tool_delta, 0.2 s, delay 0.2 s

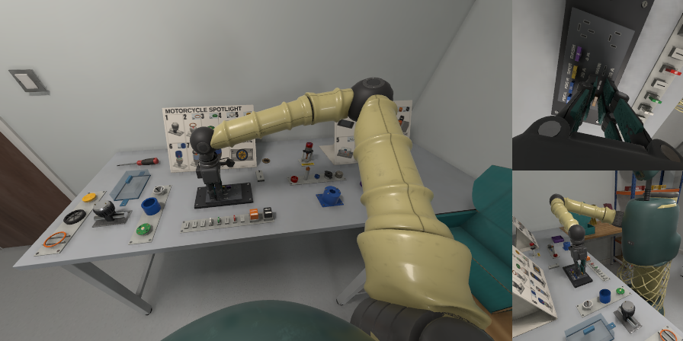R -157 492 467, 0 100 0, 14 0 -99, 14. Base. Head -20 39. Camera 534, 0 63 78, 100 0 0

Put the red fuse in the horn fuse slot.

R510514471500500475500 B500500500
